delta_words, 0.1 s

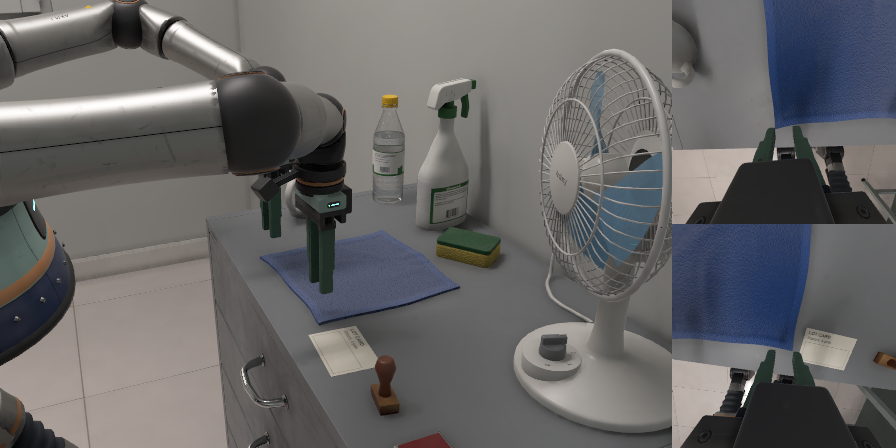R -25 448 822, -1 100 0, 45 0 -89, 25. L -110 447 1004, -1 100 1, 44 1 -90, 25. Camera 513, 0 40 91, 100 1 0

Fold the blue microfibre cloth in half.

R right 1 down 14 away 3 tipaway 0 L right 2 down 14 near 2 tipaway 0
